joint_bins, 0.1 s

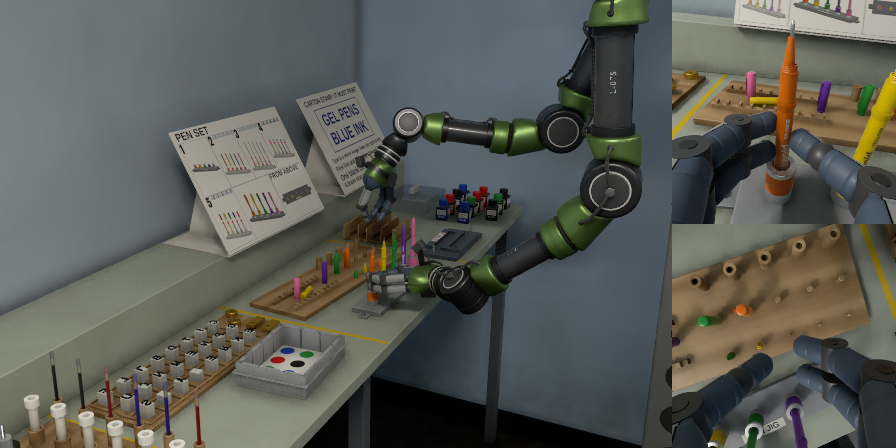R joints -19 15 82 22 -64 119, 605 -33 999, 22 -15 -96, -33 -94 7, 15, tips 0 -17 146, 12 15 147, -12 16 147. L joints 5 -12 66 -66 51 144, 508 167 925, 99 0 -17, 0 -100 0, 7, tips 0 12 146, 12 -13 147, -12 -12 147. Torso joints 831. Base. Camera -114 1621 1545, 42 -86 -30, -90 -44 0

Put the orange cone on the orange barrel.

132 128 119 130 139 144 31 128 128 128 128 128 128 128 128 128 128 128 128 128 128 128 0 128 128 128 128 128 128 128 128 128 128 128 128 128
